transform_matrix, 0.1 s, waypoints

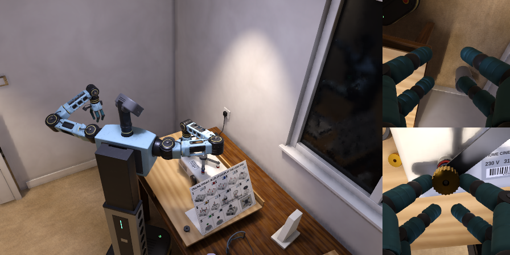R 372 -257 232, 0 0 -100, -79 -61 0, 23, tips 18 -20 131, 19 20 132, -19 13 130, -19 -14 130. L 330 372 399, 0 0 -100, 49 87 0, 28, tips 19 22 131, 19 -22 131, -19 -21 131, -19 21 131. Base. Camera -1129 -682 1607, 77 20 -60, 27 -96 3
right matrix: 0.614 -0.789 -0.002 0.372 -0.789 -0.614 -0.001 -0.257 0.000 0.003 -1.000 0.232; gripper: 0.023; thumb: 0.018 -0.020 0.131; index: 0.019 0.020 0.132; middle: -0.019 0.013 0.130; ring: -0.019 -0.014 0.130
left matrix: -0.869 0.494 0.001 0.330 0.494 0.869 0.001 0.372 0.000 0.002 -1.000 0.399; gripper: 0.028; thumb: 0.019 0.022 0.131; index: 0.019 -0.022 0.131; middle: -0.019 -0.021 0.131; ring: -0.019 0.021 0.131
base: 0.000 0.000 0.000

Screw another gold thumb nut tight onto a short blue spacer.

right matrix: 0.196 -0.981 0.002 0.381 -0.981 -0.196 0.006 -0.254 -0.005 -0.004 -1.000 0.232; gripper: 0.007; thumb: 0.018 -0.004 0.124; index: 0.019 -0.007 0.118; middle: -0.019 -0.006 0.119; ring: -0.019 0.006 0.119
left matrix: -0.869 0.494 -0.005 0.330 0.494 0.869 0.001 0.372 0.004 -0.002 -1.000 0.399; gripper: 0.029; middle: -0.019 -0.022 0.131; ring: -0.019 0.020 0.130
base: 0.000 0.000 0.001
